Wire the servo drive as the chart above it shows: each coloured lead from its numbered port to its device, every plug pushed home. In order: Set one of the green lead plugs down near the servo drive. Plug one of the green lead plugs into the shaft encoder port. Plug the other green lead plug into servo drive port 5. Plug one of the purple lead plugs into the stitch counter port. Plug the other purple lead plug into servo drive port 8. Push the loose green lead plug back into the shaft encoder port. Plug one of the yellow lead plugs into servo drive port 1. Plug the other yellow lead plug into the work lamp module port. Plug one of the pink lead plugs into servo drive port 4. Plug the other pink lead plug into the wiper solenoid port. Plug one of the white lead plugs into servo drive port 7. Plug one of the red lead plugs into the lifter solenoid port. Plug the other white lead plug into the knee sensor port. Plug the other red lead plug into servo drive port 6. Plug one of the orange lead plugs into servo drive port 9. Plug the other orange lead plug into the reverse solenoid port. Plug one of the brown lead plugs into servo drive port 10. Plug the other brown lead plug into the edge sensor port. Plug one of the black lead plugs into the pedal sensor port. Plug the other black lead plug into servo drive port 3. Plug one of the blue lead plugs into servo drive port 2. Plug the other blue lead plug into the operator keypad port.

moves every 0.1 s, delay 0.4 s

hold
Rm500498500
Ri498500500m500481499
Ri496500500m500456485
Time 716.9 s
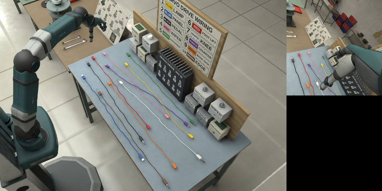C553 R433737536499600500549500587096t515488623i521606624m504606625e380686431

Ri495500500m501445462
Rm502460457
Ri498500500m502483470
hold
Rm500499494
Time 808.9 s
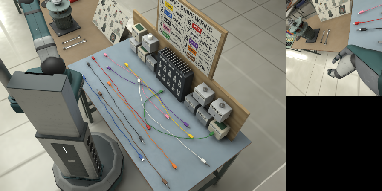C553 R334804564417539539555562555014t515526624i515568625m506543574e357680533

B533501517
B526501511
B519501508
B511501505
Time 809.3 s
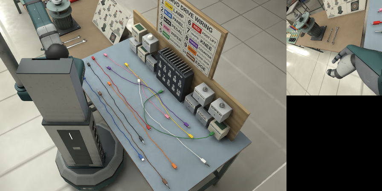C553 R327804579414539533551562559014t515526624i515568625m506543574e351680550

R501500499
hold
hold
hold
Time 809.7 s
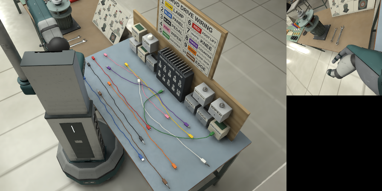C553 R325804585413539531550562560014t515526624i515568625m506543574e349680558

R500500501
hold
hold
hold
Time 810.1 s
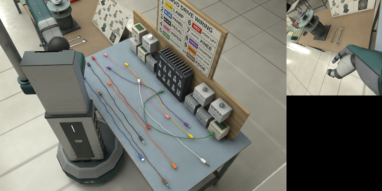C553 R325804584414539531550562560014t515526624i515568625m506543574e349680558

R502500500 B500500500
R511502500498502498500
R522504501495504495500
R537506505492507493500
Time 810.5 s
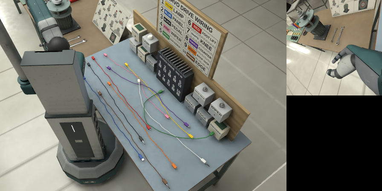C553 R325804584413539531550562560014t515526624i515568625m506543574e349680558

R549508507490510491500
R558509506488512491500
R564509503487514491500
R568509500487515493500
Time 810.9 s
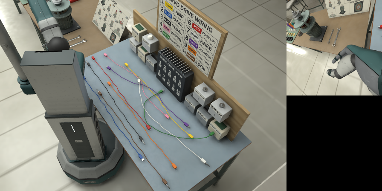C553 R334806585418547533557563553014t515526624i515568625m506543574e355677559

R569509498487516494500
R570507496489517496500
R570505494491517497500
R570504491493518498500
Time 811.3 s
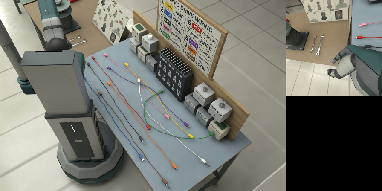C553 R360810586432562538573563528014t515526624i515568625m506543574e373673563

R571503489496518498500
R571502485498518498500
R570500482498519498500
R568500477499519498500
